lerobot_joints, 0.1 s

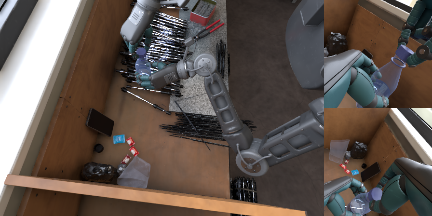R joints 95 15 -83 82 -98 65 -160, 575 93 299, -1 -1 -100, 65 76 -2, 14, tips 15 26 124, 15 65 126, 7 44 63, -10 43 56. L joints 19 21 -39 122 -23 -79 123, 574 96 203, 74 -47 -47, -54 -84 0, 42, tips 15 -17 124, 21 -74 125, 4 -74 125, -12 -72 122. Torso joints 286. Base. Camera 468 478 775, 4 -39 -92, -99 -11 0
{"right_j1.pos": 94.6, "right_j2.pos": 15.0, "right_j3.pos": -82.7, "right_j4.pos": 82.2, "right_j5.pos": -98.4, "right_j6.pos": 64.8, "right_j7.pos": -160.5, "right_grip.pos": 14, "right_thumb_x.pos": 15.5, "right_thumb_y.pos": 25.8, "right_thumb_z.pos": 124.4, "right_index_x.pos": 14.8, "right_index_y.pos": 65.3, "right_index_z.pos": 125.9, "right_middle_x.pos": 6.9, "right_middle_y.pos": 44.0, "right_middle_z.pos": 63.0, "right_ring_x.pos": -10.0, "right_ring_y.pos": 42.5, "right_ring_z.pos": 55.8, "left_j1.pos": 19.5, "left_j2.pos": 21.2, "left_j3.pos": -39.4, "left_j4.pos": 122.4, "left_j5.pos": -22.8, "left_j6.pos": -79.1, "left_j7.pos": 122.6, "left_grip.pos": 44, "left_thumb_x.pos": 15.4, "left_thumb_y.pos": -17.0, "left_thumb_z.pos": 124.5, "left_index_x.pos": 21.5, "left_index_y.pos": -74.1, "left_index_z.pos": 125.4, "left_middle_x.pos": 4.4, "left_middle_y.pos": -74.2, "left_middle_z.pos": 125.3, "left_ring_x.pos": -12.4, "left_ring_y.pos": -71.9, "left_ring_z.pos": 122.0, "t1.pos": 286.2, "forward.pos": 0.0, "left.pos": 0.0, "turn_left.pos": 0.0}

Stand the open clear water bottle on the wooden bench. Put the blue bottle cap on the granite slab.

{"right_j1.pos": 93.4, "right_j2.pos": 15.1, "right_j3.pos": -81.2, "right_j4.pos": 80.6, "right_j5.pos": -94.9, "right_j6.pos": 64.2, "right_j7.pos": -169.0, "right_grip.pos": 1, "right_thumb_x.pos": 15.5, "right_thumb_y.pos": 40.4, "right_thumb_z.pos": 120.6, "right_index_x.pos": 17.1, "right_index_y.pos": 49.6, "right_index_z.pos": 121.4, "right_middle_x.pos": 6.8, "right_middle_y.pos": 44.0, "right_middle_z.pos": 63.0, "right_ring_x.pos": -9.9, "right_ring_y.pos": 41.8, "right_ring_z.pos": 56.2, "left_j1.pos": 18.9, "left_j2.pos": 22.7, "left_j3.pos": -38.4, "left_j4.pos": 123.2, "left_j5.pos": -20.0, "left_j6.pos": -76.5, "left_j7.pos": 121.8, "left_grip.pos": 28, "left_thumb_x.pos": 16.6, "left_thumb_y.pos": -48.0, "left_thumb_z.pos": 116.4, "left_index_x.pos": 20.9, "left_index_y.pos": -56.6, "left_index_z.pos": 121.4, "left_middle_x.pos": 4.4, "left_middle_y.pos": -64.6, "left_middle_z.pos": 123.0, "left_ring_x.pos": -11.5, "left_ring_y.pos": -67.9, "left_ring_z.pos": 121.1, "t1.pos": 286.3, "forward.pos": -0.1, "left.pos": 0.0, "turn_left.pos": 0.0}
